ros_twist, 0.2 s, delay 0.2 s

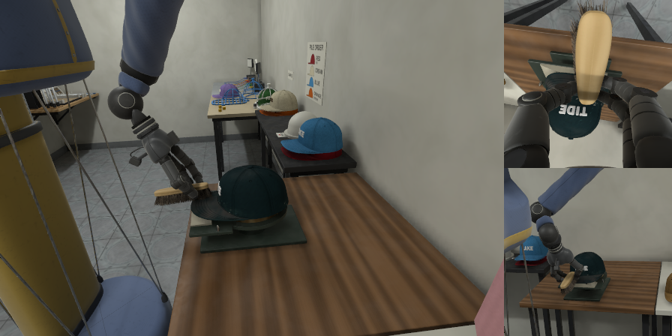R 512 -101 122, 50 -1 -86, -17 98 -11, 31, tips 0 -26 176, 15 27 177, -15 27 178. Base. Camera 722 -715 469, -7 90 -42, 100 7 -3

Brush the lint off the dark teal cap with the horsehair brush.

twist: {linear: {x: 0.011, y: -0.069, z: 0.004}, angular: {x: 0.24, y: 0.04, z: 0.01}}
gripper: {position: 0.016}
thumb: {thumb_x: 0.000, thumb_y: 0.000, thumb_z: 0.000}
index: {index_x: 0.000, index_y: 0.000, index_z: 0.000}
middle: {middle_x: 0.000, middle_y: 0.000, middle_z: 0.000}
cmd_vel: {linear: {x: 0.000, y: 0.000}, angular: {z: 0.00}}
